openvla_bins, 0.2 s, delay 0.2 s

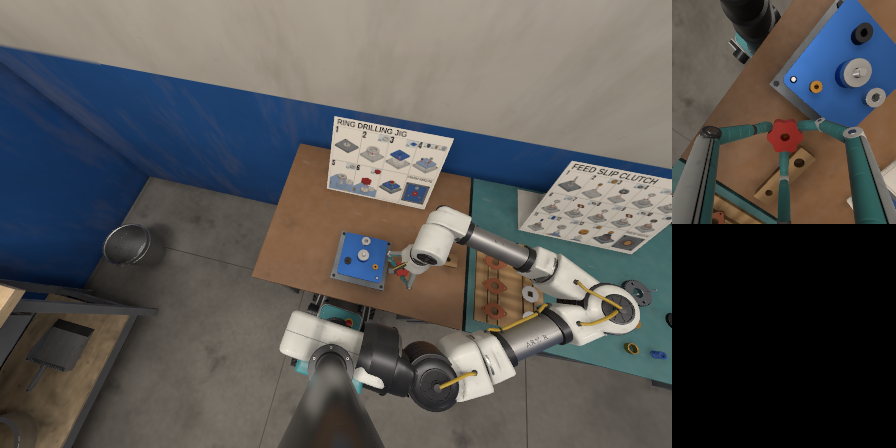R 227 155 853, 1 36 93, 6 -93 36, 43, tips 0 -26 199, 25 15 199, -24 14 199. Base. Camera 955, -1 -36 -93

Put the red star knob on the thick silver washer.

115 122 127 127 118 102 41 128 128 128 128 128 128 128 128 128 128 128 128
